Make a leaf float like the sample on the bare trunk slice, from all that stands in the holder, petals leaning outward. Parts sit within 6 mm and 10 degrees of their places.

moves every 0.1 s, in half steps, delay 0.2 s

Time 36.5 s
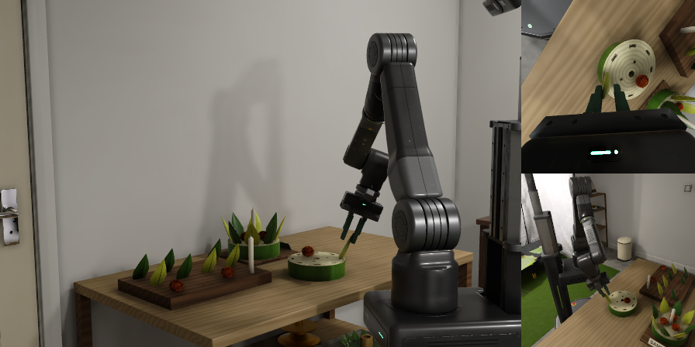C507 R561609724463593501407463503021e579481666

R506480498
R506482498
R504482499502500499500
R502480499503500501500
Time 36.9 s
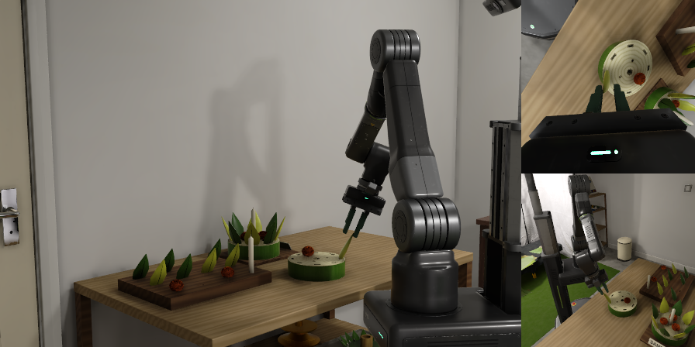C507 R562605724463593501407463503021e581479663

R495480497504498501500
R491480499504498501500
R484480497504496501500
R480480496504494501500
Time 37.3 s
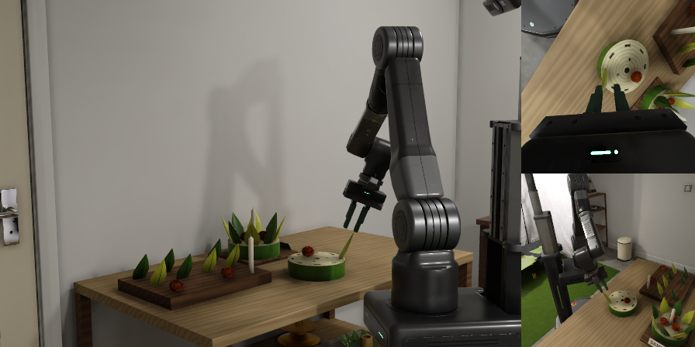C507 R562601724463593503407463501021e581478659

R473482494504494501500
R467484494505494503500
R458484494503496503500
R451486492500498506500
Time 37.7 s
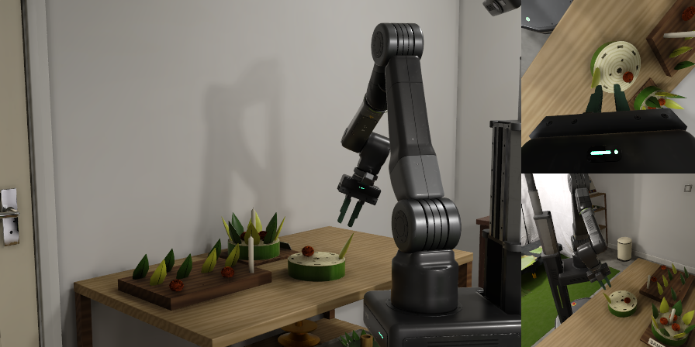C507 R557597723462593504407463496021e581476655

R443488491495506510500
R434488489491514511500
R419488488485516513500
R407490485484518516500
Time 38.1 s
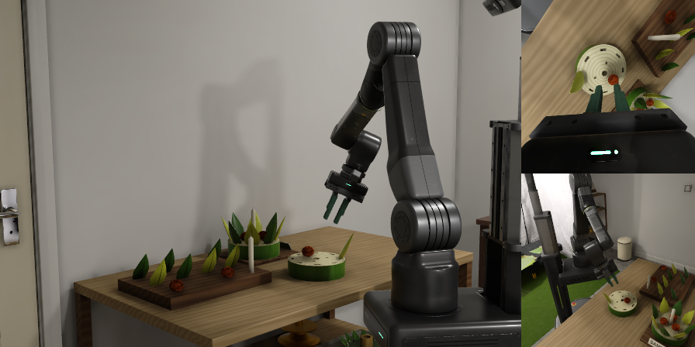C507 R546595722458590504409458499021e578476653

R398494484482518516500
R392496482480518517500
R388500483478516515500
R385502482475516514500
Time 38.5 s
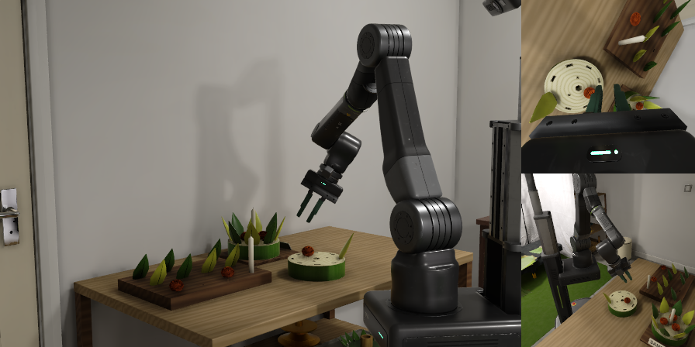C507 R526593720448586499415449516021e573477654

R385504482475516514500
R385506480475514514500
R387510479474514512500
R387514481472516511500
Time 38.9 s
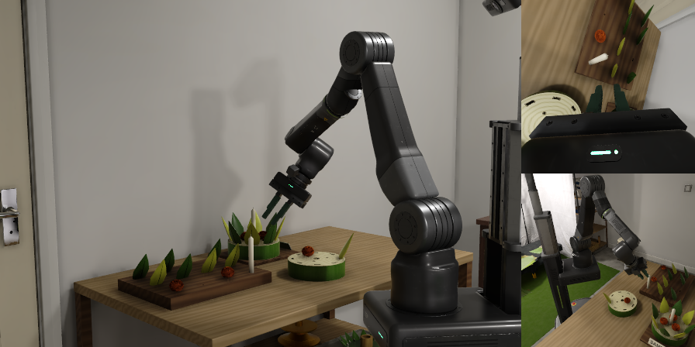C507 R501594716439579491424446536021e564481659

R390516482469518510500
R392518482469518510500
R395520480471516509500
R400524481475512508500
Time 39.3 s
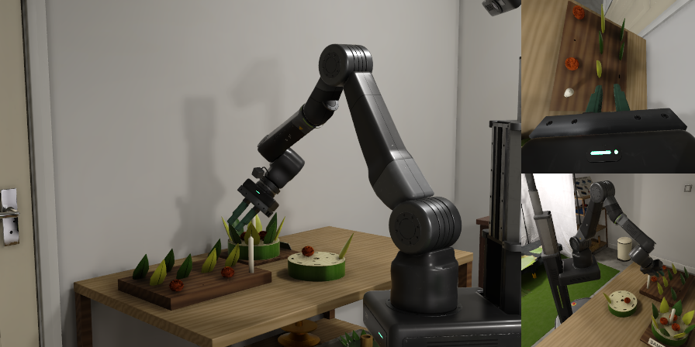C507 R476597713433572483433451555021e552488664

R404534482481506506500
R409542483489498504500
R424546484494494502500
R440544483499494503500
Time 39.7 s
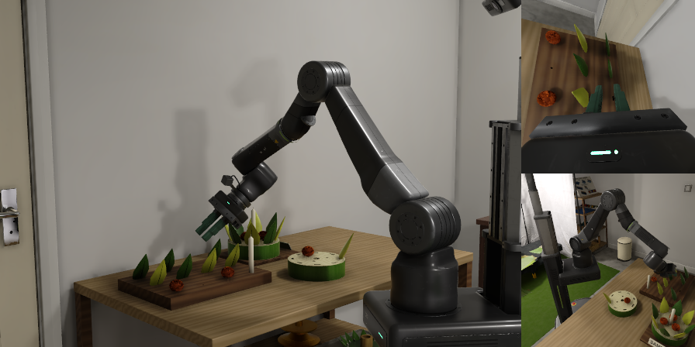C507 R455604709428565476439458567021e539497669

R464532486
R482516491
R495504497
hold
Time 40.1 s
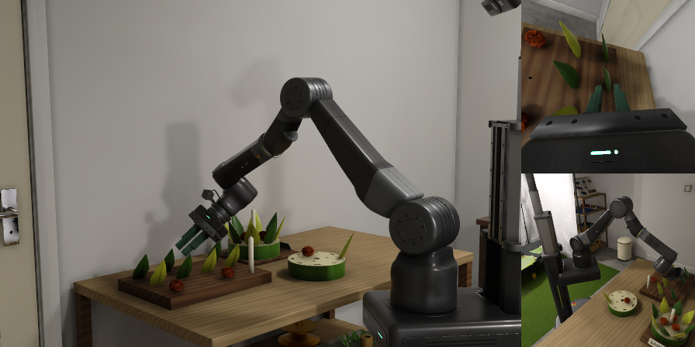C507 R443612706428564472437459566021e529507672

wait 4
R504498499
hold
R504496499
hold
hold
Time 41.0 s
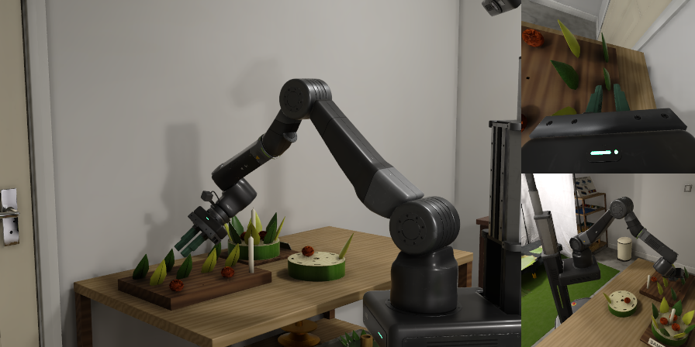C507 R443613706428564472437458566021e528508672

R489510493
R477520486
R463532482
R459536482
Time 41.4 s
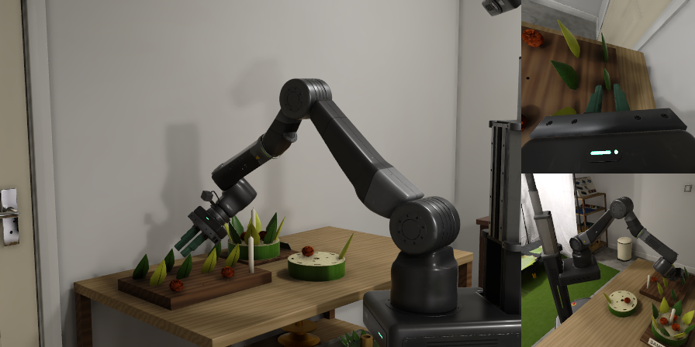C507 R442613706428564472438458566021e528508672

R468528485
R482514489
R494504495500500500500
hold
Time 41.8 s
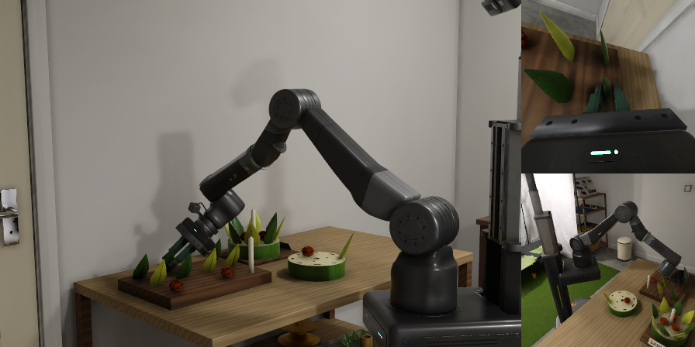C507 R434621703429564472437459566021e521514672

hold
R502496499500500500488
hold
hold
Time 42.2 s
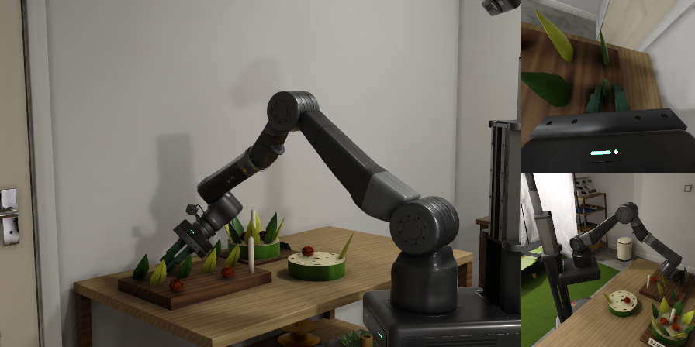C507 R433622702429564472437459566021e521515672

hold
hold
R501498497
R501498497500500500497
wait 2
R502498499501500502505
hold
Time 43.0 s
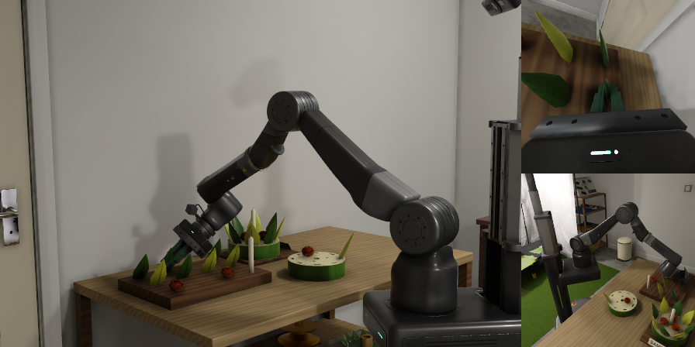C507 R433621702429564472437459566009e521515672

hold
hold
R501498497502500499494
hold
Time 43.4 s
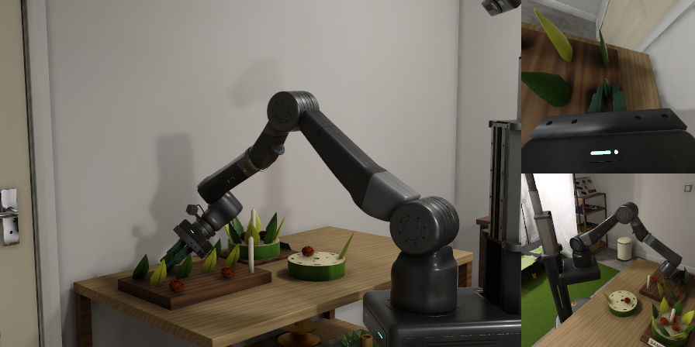C507 R433621702428564472437458566014e521515672

hold
hold
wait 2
R504488499
R504476499
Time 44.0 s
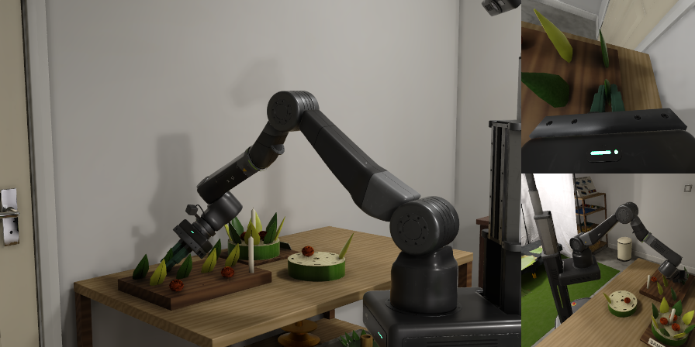C507 R433621702429564473437458566010e521515671

R502456499
R502438499500502500500
R506424500500512500500
R513420502501522502500
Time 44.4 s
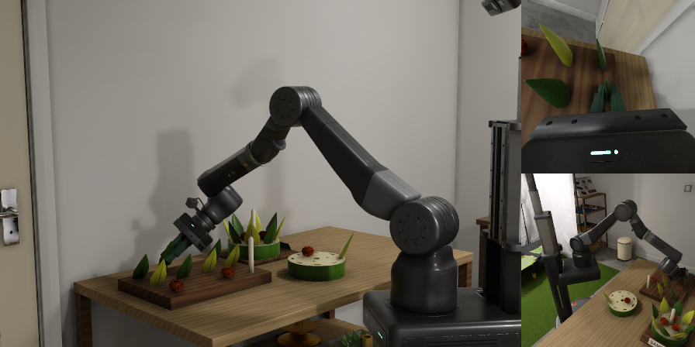C507 R433615703428564473437458566009e522512670

R528424504501530502500
R542430508501536502500
R557438509498540501500
R568446510498540501500
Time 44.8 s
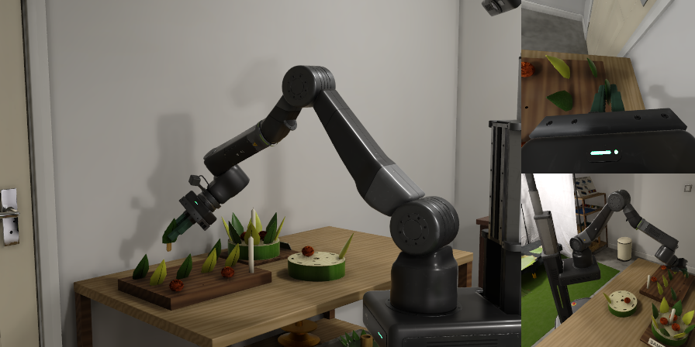C507 R437599703424564486450458576009e530500663

R579456511498538501500
R585462511496538501500
R592468511496540501500
R595474510496540501500
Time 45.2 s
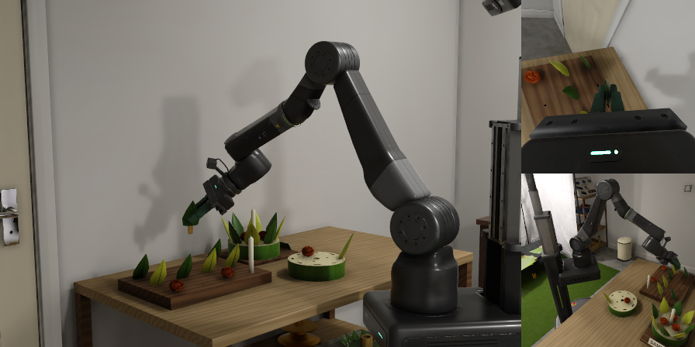C507 R452589706423563507475459588009e543487654

R600480511496538501500
R600486511498538501500
R602494510498540501500
R602500510499540503500
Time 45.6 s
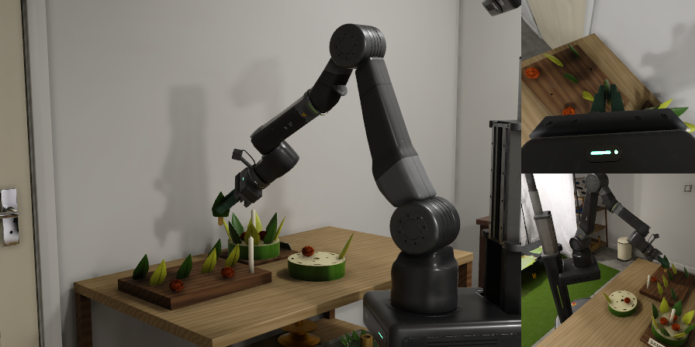C507 R473583708427563528502462592009e556478645

R602506510499540503500
R600512511498538501500
R597520509498538501500
R593530509498540501500
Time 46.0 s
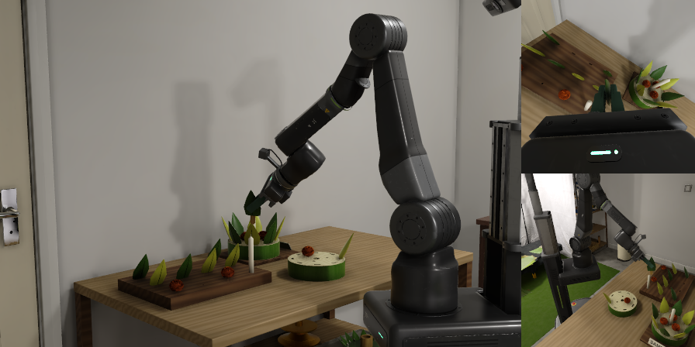C507 R494584710437562547530463588009e567473638

R588542508497540499500
R582552508497538497500
R567566506496536495500
R552576505498534494500
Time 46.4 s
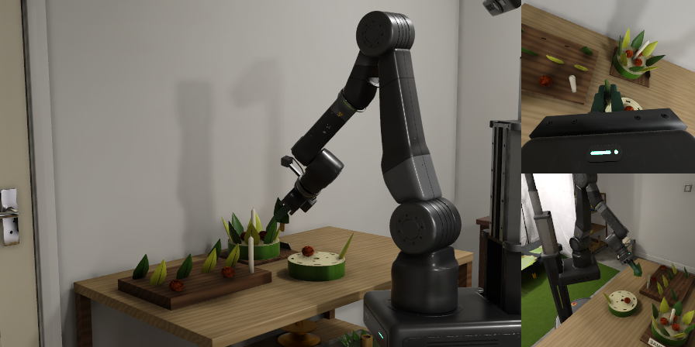C507 R514590712453563562554465577009e570472636

R530572503500524494500
R513558500501512496500
R504538499
R501522497500502500500
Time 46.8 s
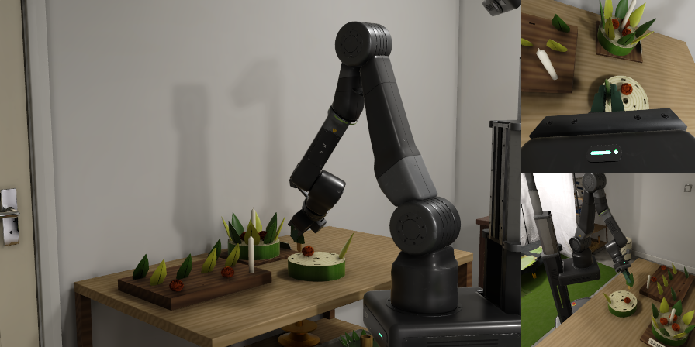C507 R523605713469566569567464565009e560477644

R501510497
hold
hold
hold
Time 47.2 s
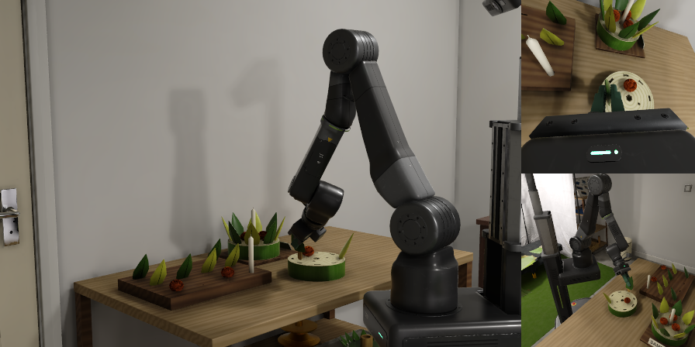C507 R524610713470566569568463564009e553480649

R500502500
R500506500
R498508501
R500506500
R500506500
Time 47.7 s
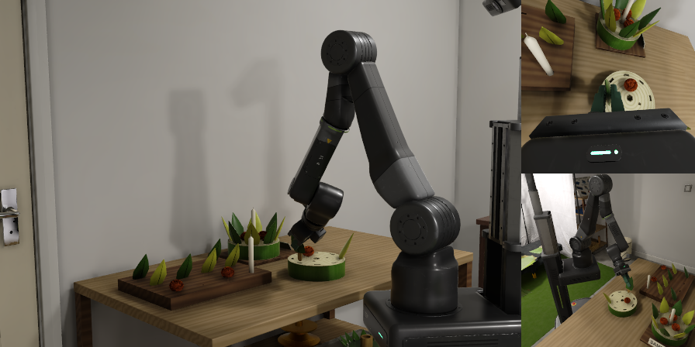C507 R524611713470566569568463564009e552481649

R501508497
R501508497
R501506497
R501508497
